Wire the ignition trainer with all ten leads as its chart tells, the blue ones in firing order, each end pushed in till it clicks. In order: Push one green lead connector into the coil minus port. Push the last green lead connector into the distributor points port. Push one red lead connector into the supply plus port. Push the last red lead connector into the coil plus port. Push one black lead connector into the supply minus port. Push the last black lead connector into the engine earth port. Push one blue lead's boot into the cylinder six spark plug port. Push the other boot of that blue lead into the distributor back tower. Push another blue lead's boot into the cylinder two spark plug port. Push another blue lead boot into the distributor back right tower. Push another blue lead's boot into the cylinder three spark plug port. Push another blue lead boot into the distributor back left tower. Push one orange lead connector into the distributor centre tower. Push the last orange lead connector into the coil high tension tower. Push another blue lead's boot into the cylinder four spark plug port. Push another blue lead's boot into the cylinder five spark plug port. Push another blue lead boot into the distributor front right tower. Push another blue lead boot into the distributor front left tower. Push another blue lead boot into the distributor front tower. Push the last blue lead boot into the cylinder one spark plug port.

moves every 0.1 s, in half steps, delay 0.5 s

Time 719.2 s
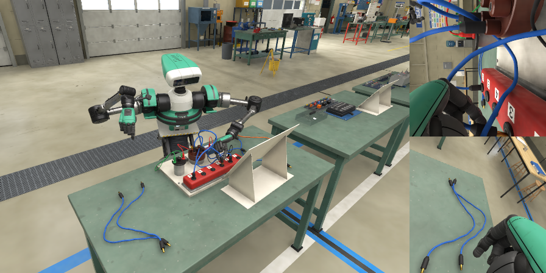C529 R414661531501600500515500401016t515525624i516568625m506544574r490540566l479539560e351661592 L531702549506563423597514519002t508465624i517442626m506455563r490457555l478458551e590664662

hold
hold
hold
L503502499
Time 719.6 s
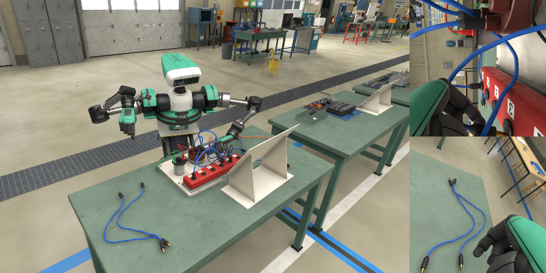C529 R414661531501600500515500401016t515525624i516568625m506544574r490540566l479539560e351661592 L531702548506563423597514519001t508464624i516442626m506455563r490457555l478458551e590665662

hold
hold
L504498497t509480493i503522491
L503492499t509481494i503520492
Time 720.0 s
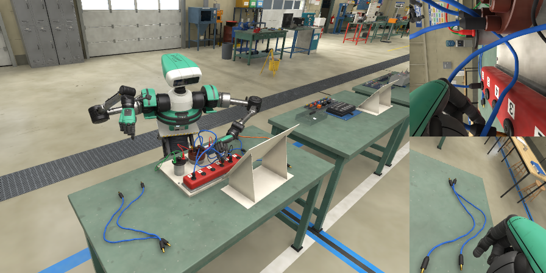C529 R414661531500600500515500401016t515525624i516568625m506544574r490540566l479539560e351661592 L531702548506564423597514520001t508465624i516442626m506455563r490457555l478458551e590664662

L503492499t508483495i500519493
L503496499i497517493
Lt508483495
Li503518493
Lt508483495
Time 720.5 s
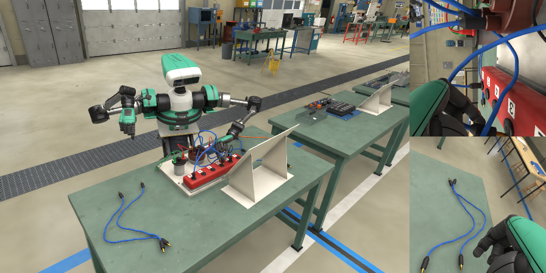C529 R414661531501600500515500401016t515525624i516568625m506544574r490540566l479539560e351661592 L532701548506564423597514520000t508464624i521443626m506455563r490457555l478458551e590664662

Li503517494
Lt508484495i503517494
hold
hold
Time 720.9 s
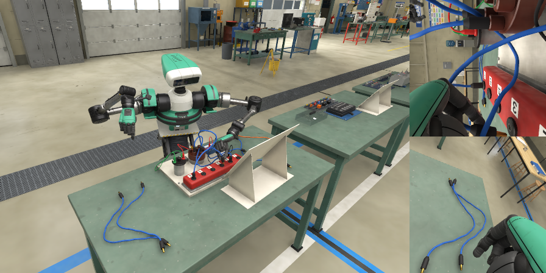C529 R414661531500600500515500401016t515525624i516568625m506544574r490540566l479539560e351661592 L532700548506564423597514520002t508465624i516442626m506455563r490457555l478458551e590664662

hold
hold
hold
hold
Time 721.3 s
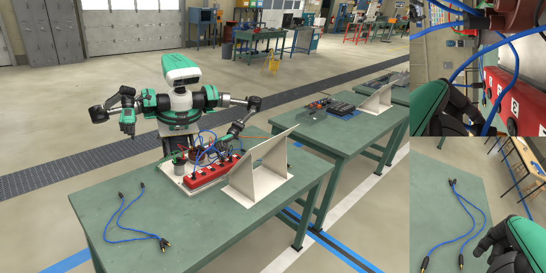C529 R414661531500600500515500401016t515525624i516568625m506544574r490540566l479539560e351661592 L532700548506564423597515520002t508465624i517442626m506455563r490457555l478458551e590664662

hold
hold
hold
hold
hold
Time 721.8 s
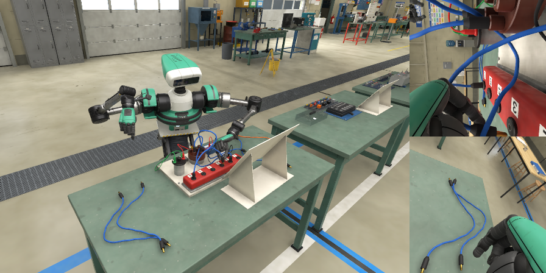C529 R414661531500600500515500401016t515525624i516568625m506544574r490540566l479539560e351661592 L532700548506564423597514520002t508465624i516441626m506455563r490457555l478458551e590664662

hold
hold
hold
hold
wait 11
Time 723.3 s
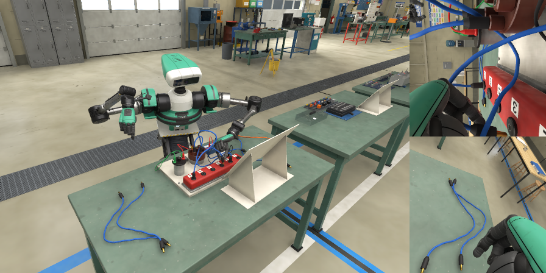C529 R414661531500600500515500401016t515525624i516568625m506544574r490540566l479539560e351661592 L532700548506564423597514520002t509465624i516441627m506455563r490457555l478458551e590664662

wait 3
L501496498510504507500
L499494497518506513500
L497492496522506515500
L497492496522506515500
L497494496513504510500
L498498499505502504500
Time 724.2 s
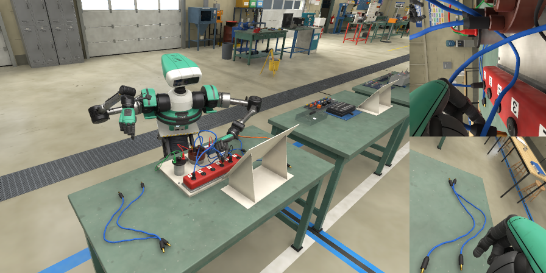C529 R414661531500600500515500401016t515525624i516568625m506544574r490540566l479539560e351661592 L532700548506564424597515520002t509465624i516441627m506455563r490457555l478458551e590664662

Lt507486497i502515495
Lt506490498i501511497
Lt506491498i501510497m500500501r500500501l501501501
L500502500501500498500m500501502r500501502
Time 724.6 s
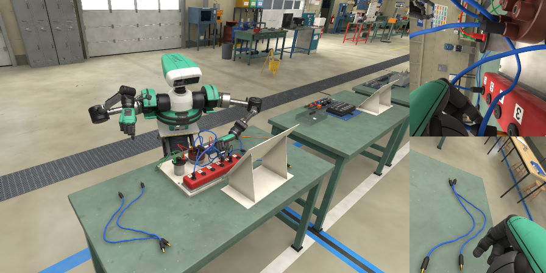C529 R414661531500600500515500401016t515525624i516568625m506544574r490540566l479539560e351661592 L531699548496575434596522518003t509465624i516441626m506455563r490457555l478458551e590665658

L498506499502500496500m500501503r500501502l501501502
L498508499r500501502
L500508500501498498500
L500508500
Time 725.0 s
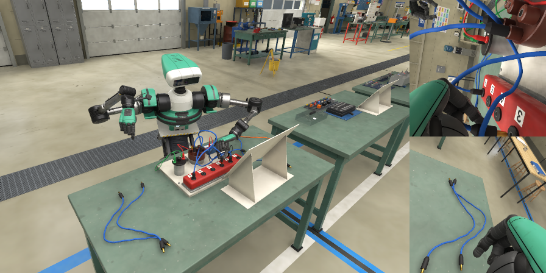C529 R414661531500600500515500401016t515525624i516568625m506544574r490540566l479539560e351661592 L531699548495576435596522518003t510466625i516441627m506455563r490457555l478458551e590665658

L502508501
L504506500
L506504501t506489497i502512496
L508502502t506488497i502513496m500499499r500499499l500500499
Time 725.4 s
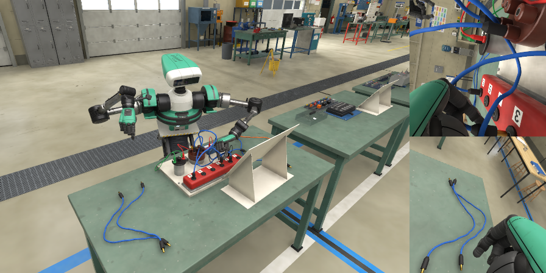C529 R414661531500600500515500401016t515525624i516568625m506544574r490540566l479539560e351661592 L531700548496576435596521518003t510466625i516441627m506456565r490458558l478459553e590665657

L508504502t506486496i502515495r500499498l500499499
L506506501t506485496i502516495m500499498l500499498
L504508500t505485496i502518494
L504510500t505484495
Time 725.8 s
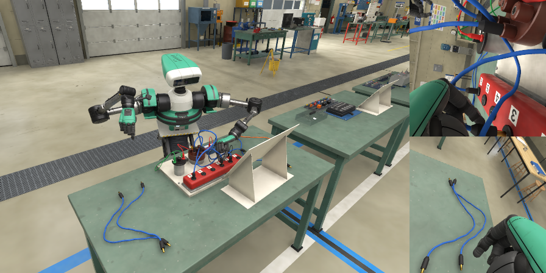C529 R414661531500600500515500401016t515525624i516568625m506544574r490540566l479539560e351661592 L531702548497576436596520519003t510466625i516441627m506456565r490458558l478459553e590665657

L504510500i502519493
L504512500t506484495i503519493r500499499
L503500499
hold
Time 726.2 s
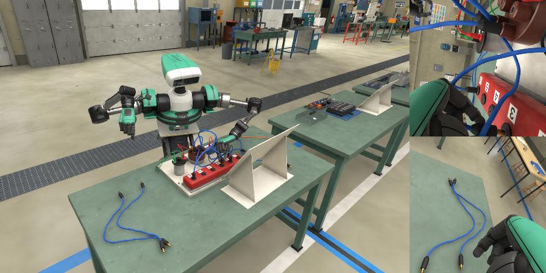C529 R414661531501600500515500401016t515525624i516568625m506544574r490540566l479539560e351661592 L532702548497576436596520519002t511465624i516440627m506455564r490457557l478458552e590665658

hold
hold
hold
hold
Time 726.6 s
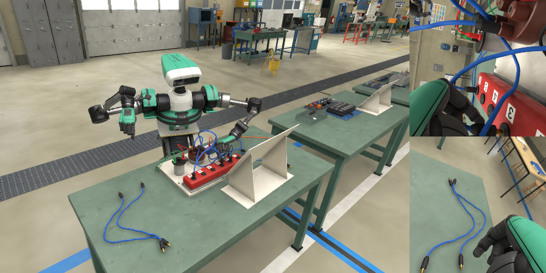C529 R414661531501600500515500401016t515525624i516568625m506544574r490540566l479539560e351661592 L532703548497576435596520519002t510464624i515440627m506455563r490457556l478458551e590665658

L505502498498502504500
L508500497498502510500t506485496i503518494
L510500498497498512500t506486496
L507504499498492508500i503517495
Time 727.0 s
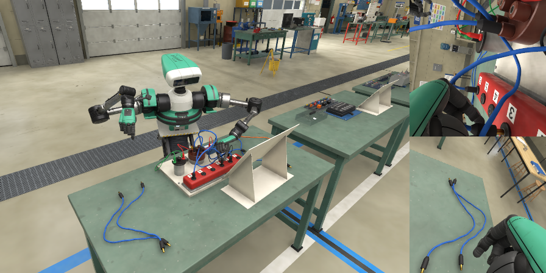C529 R414661531501600500515500401016t515525624i516568625m506544574r490540566l479539560e351661592 L532702548497577436596520519002t510465625i515440627m506455563r490456556l478458551e590665658

L504508500
L504508500499504502500
L505510498499512502500
L507510499499514502500
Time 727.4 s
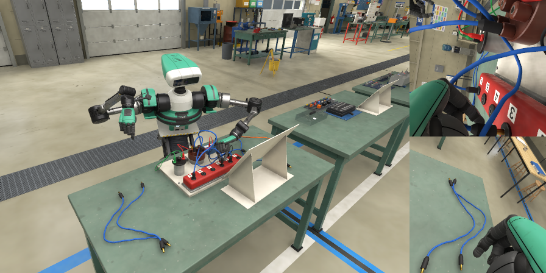C529 R414661531501600500515500401016t515525624i516568625m506544574r490540566l479539560e351661592 L532702548494576435595524519002t510465625i515440627m506455563r490456556l478458551e590666659

L507512499
L505514498499498502500
L504514497499494502500
L504514500
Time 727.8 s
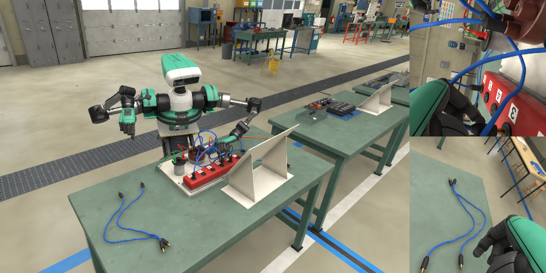C529 R414661531501600500515500401016t515525624i516568625m506544574r490540566l479539560e351661592 L532702548493575435595525520002t511464625i516440627m506455563r490456556l478458551e590666659

L505514498
L505514498501500503500
hold
L504500497500500500500
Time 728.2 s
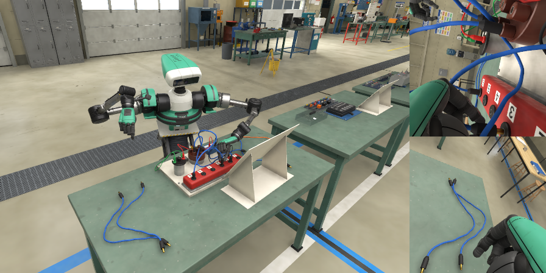C529 R414661531501600500515500401016t515525624i516568625m506544574r490540566l479539560e351661592 L532703548492575434595525517002t510464625i516440627m506455563r490456556l478458551e590667659

hold
L504504497499502502500
hold
hold
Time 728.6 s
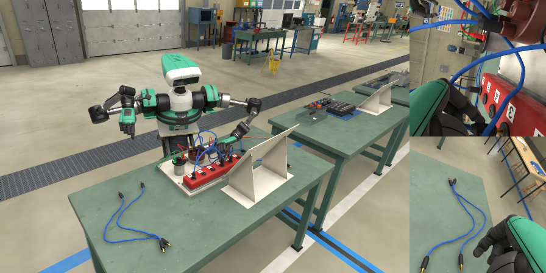C529 R414661531501600500515500401016t515525624i516568625m506544574r490540566l479539560e351661592 L532703548493575434595525519002t510464625i516440627m506455563r490456556l478458551e590667659

hold
L504506500
L504502500
L505500498501500503500
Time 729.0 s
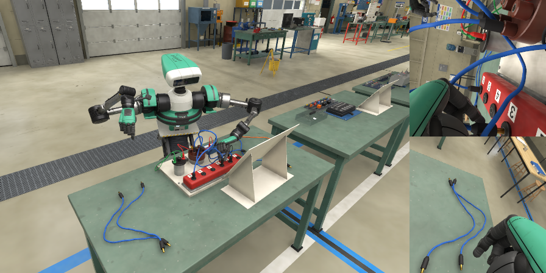C529 R414661531501600500515500401016t515525624i516568625m506544574r490540566l479539560e351661592 L532702548494575435595525519002t511464625i516440627m506455563r490456556l478458551e590666659

L504504497499494502500
L503506499499492502500
L503508499499500502500
L504508500499510502500
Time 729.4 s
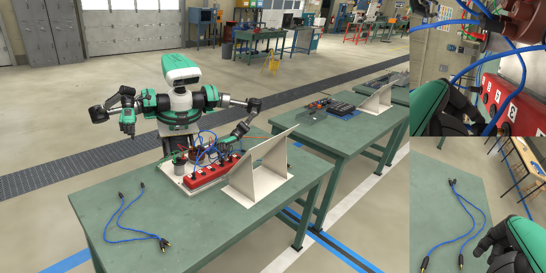C529 R414661531501600500515500401016t515525624i516568625m506544574r490540566l479539560e351661592 L532702548493575435595525519002t511464625i516440627m506455563r490456556l478458551e590666659

L505510498499514502500
L505512498499512502500
L505512498499502502500
L504514500501494503500
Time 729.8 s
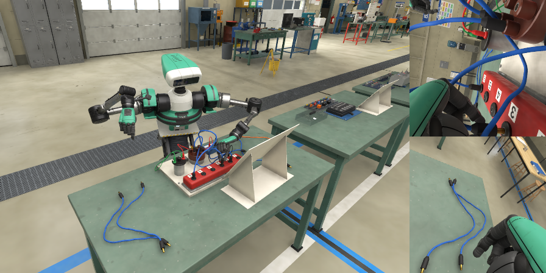C529 R414661531501600500515500401016t515525624i516568625m506544574r490540566l479539560e351661592 L532702548495575434594525522002t511464625i516440627m506455563r490456556l478458551e590666659

L504514500
L505514498
L505514498499500502500
hold
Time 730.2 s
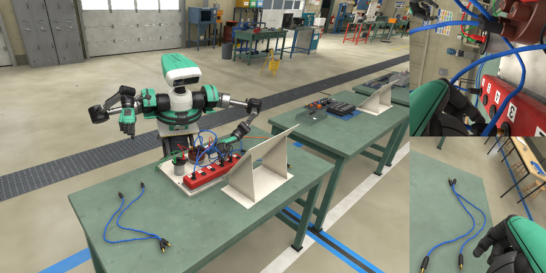C529 R414661531501600500515500401016t515525624i516568625m506544574r490540566l479539560e351661592 L532702548491575435596525515002t511464625i516440627m506455563r490456556l478458551e590667658

hold
hold
L505510498
L505506498
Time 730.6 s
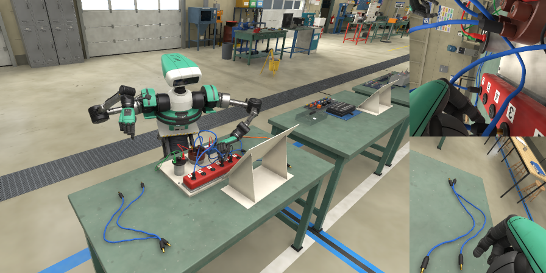C529 R414661531501600500515500401016t515525624i516568625m506544574r490540566l479539560e351661592 L532703548493575434595525518002t510464625i516440627m506455563r490456556l478458551e590667659

L505504498
L504502497
L504504497499496502500
L503508499499492502500
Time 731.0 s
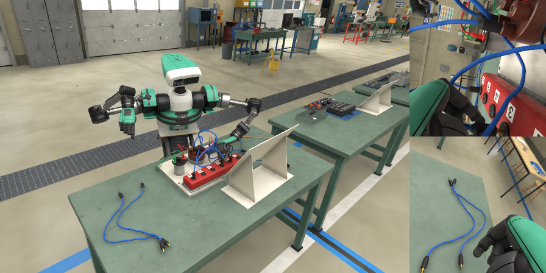C529 R414661531501600500515500401016t515525624i516568625m506544574r490540566l479539560e351661592 L532703548493575434595525519002t510464625i516440627m506455563r490456556l478458551e590667659

L504510500499498502500
L504510500501508503500
L505512498501514503500
L506514496499512502500
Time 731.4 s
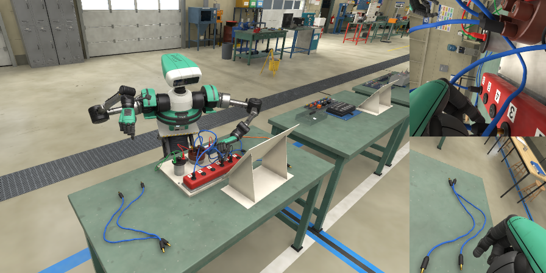C529 R414661531501600500515500401016t515525624i516568625m506544574r490540566l479539560e351661592 L532702548493575434595525519002t511464625i516440627m506455563r490456556l478458551e590667659

L505514498499502502500
L504514500501494503500
L504516500
hold
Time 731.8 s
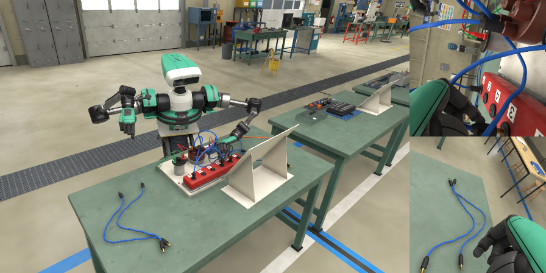C529 R414660531501600500515500401016t515525624i516568625m506544574r490540566l479539560e351661592 L532702548493575435595525519002t511464625i516440627m506455563r490456556l478458551e590667659

hold
hold
hold
L505512498
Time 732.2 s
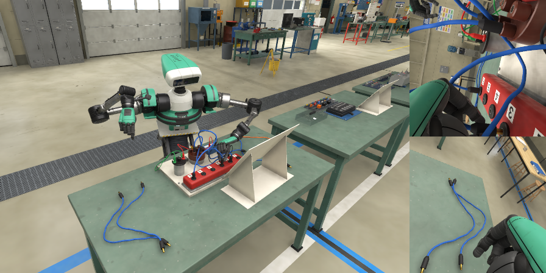C529 R414661531501600500515500401016t515525624i516568625m506544574r490540566l479539560e351661592 L532703548493575434595526519002t510464625i516440627m506455563r490456556l478458551e590667659

Lt506482494i503522492r500501501
Lt508471488i506534485m500500501l501500501
L505512498499500502500t509462480i508543476
L504514497499494502500t509461480
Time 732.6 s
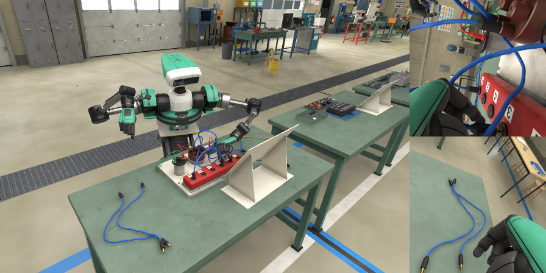C529 R414661531501600500515500401016t515525624i516568625m506544574r490540566l479539560e351661592 L532703548493575435595525519002t510464625i516440627m506455563r490456556l478458551e590667659

L504514497499488502500t510461480m500500499r499500499
L504514497501484503500i509543475l500500499
L504514497499484502500
L503516499500484500500
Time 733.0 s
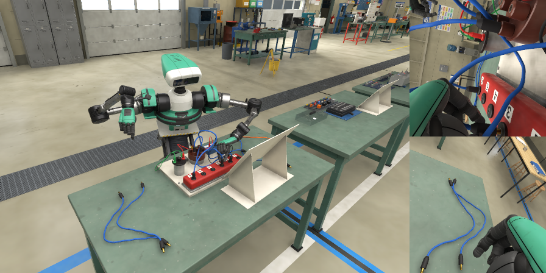C529 R414661531501600500515500401016t515525624i516568625m506544574r490540566l479539560e351661592 L532704548493575435595525519000t509463624i516440627m506455564r490457557l479458552e590667659

L505516498500488500500
L505518498501498503500e500496500
L507518499501510503500e499500497
L510520498500516500500e500504496
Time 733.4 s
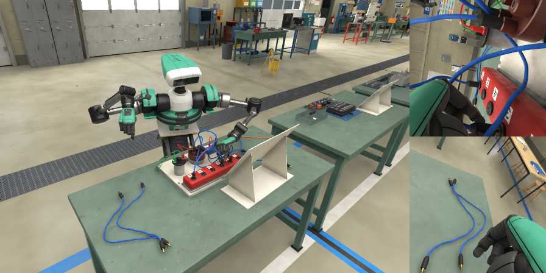C529 R414660531501600500515500401016t515525624i516568625m506544574r490540566l479539560e351661592 L532704548500575434592525529000t508462624i516440627m506455563r490458556l478458551e590666660

L508520497500516500500e499510493
L510522498502516501500
L510522498502516501500
L508524497
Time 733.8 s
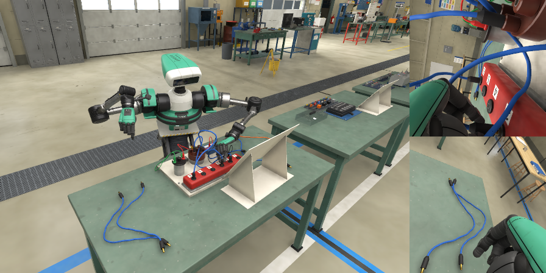C529 R414660531501600500515500401016t515525624i516568625m506544574r490540566l479539560e351660592 L532704548501575434592526531000t508462624i516439627m506455563r490458556l478458551e590665660

L508524497501506503500
L508526497
hold
hold
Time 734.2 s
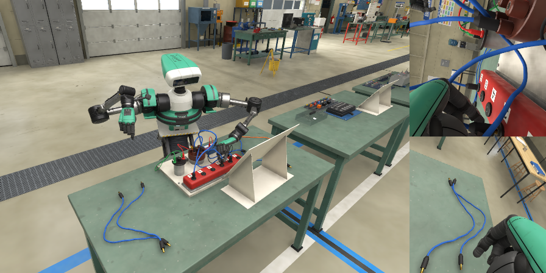C529 R414660531501600500515500401016t515525624i516568625m506544574r490540566l479539560e351661592 L532705548494575434595525520000t507461624i515439627m506455563r490458556l478458551e590666659

L504528495506496496500
L501528494509490491500
L499530493512488488500
L498530490512488488500
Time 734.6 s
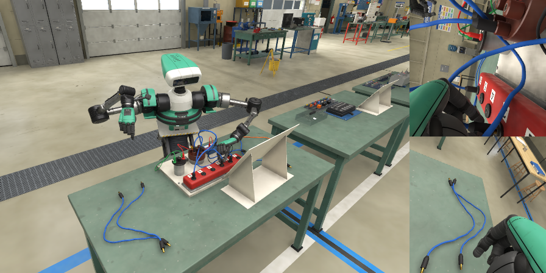C529 R414660531501600500515500401016t515525624i516568625m506544574r490540566l479539560e351661592 L532705548493575434595526519000t507460624i515438627m506455563r490458556l478458551e590667659

L498532490511488490500
L500532491510488494500
L502532492
L502532492505496498500
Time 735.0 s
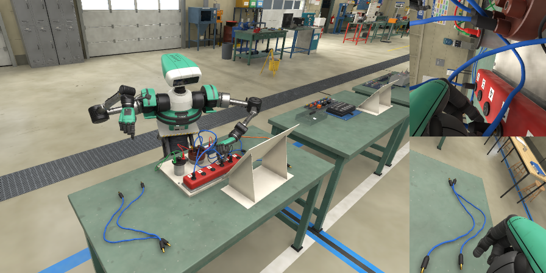C529 R414660532501600500515500401016t515525624i516568625m506544574r490540566l479539560e351661592 L532705548502577437595519526000t506460623i515438627m506455563r490458556l478458551e590665657

L503532493
L503532493505500498500
hold
hold
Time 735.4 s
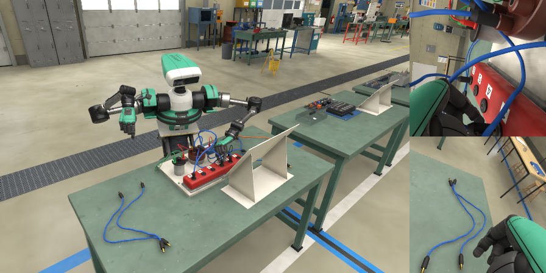C529 R414660532501600500515500401016t515525624i516568625m506544574r490540566l479539560e351661592 L532705548510579440593514533000t505461623i515440627m506455563r490458556l478458551e590663656

L505534494503506504500
L509534495498512508500
L511536496495514511500
L512536497495514511500
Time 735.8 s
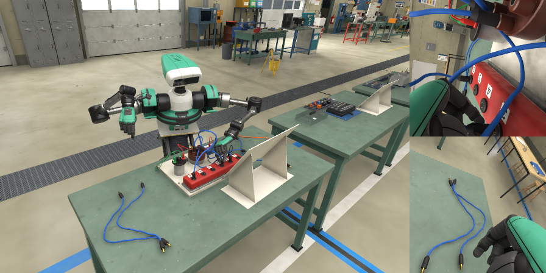C529 R414660532501600500515500401016t515525624i516568625m506544574r490540566l479539560e351661592 L532705548510579440593514534000t505461623i515440627m506455563r490458556l478458551e590663655

L512538497498514510500
L511536496498514508500
hold
hold
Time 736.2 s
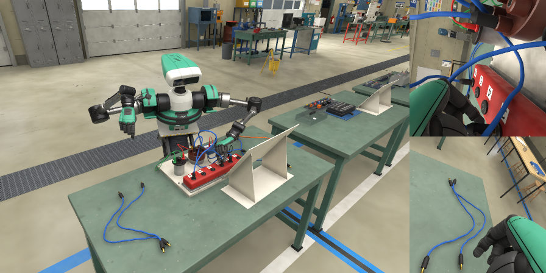C529 R414660532501600500515500401016t515525624i516568625m506544574r490540566l479539560e351661592 L532705548502577436594520527000t504461623i515440627m506455563r490458556l478458551e590665658

hold
L505536494508498497500
L502536492513492491500
L500536491514490489500
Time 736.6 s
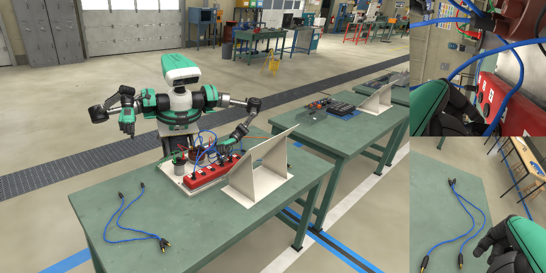C529 R413660532501600500514500401016t515525624i516568625m506544574r490540566l479539560e351661592 L532706548494574433595525519000t504460623i515439627m506455563r490458556l478458551e590667659

L498538490514490489500
L498538490511488490500
L500538491511488492500e498492481
hold
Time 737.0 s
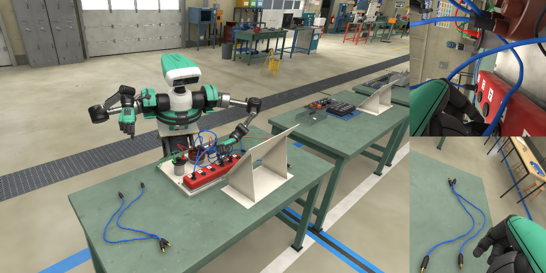C529 R414660532501600500515500401016t515525624i516568625m506544574r490540566l479539560e351661592 L532706548499576436595521524000t503459623i515439627m506455563r490458556l478458551e590665658

L502538490
hold
hold
L506538492
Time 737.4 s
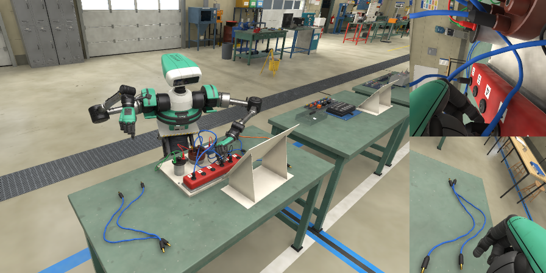C529 R414660532501600500515500401016t515525624i516568625m506544574r490540566l479539560e351661592 L532706548509579440593514533000t503460623i515439627m506455563r490458556l478458551e590663656

L507538494
L509540495507504499500
L510540494507510499500
L510540494506514496500
L508540493506514496500
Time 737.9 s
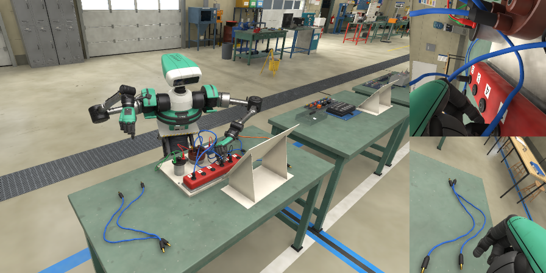C529 R414660532501600500515500401016t515525624i516568625m506544574r490540566l479539560e351661592 L532706548510579440593514534000t502460623i515440627m506455563r490458556l478458551e590662655

L508542493507514499500
L508542493507514499500
L507542494
hold
